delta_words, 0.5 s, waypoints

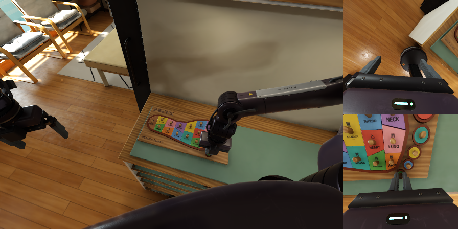R 162 630 254, 0 100 0, 97 0 -23, 10. L -385 420 209, 0 100 0, 96 0 29, 110. Base. Camera 676, 0 81 58, 100 0 0

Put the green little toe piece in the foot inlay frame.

R down 4 tipaway 0 open 15 L right 0 B500500500
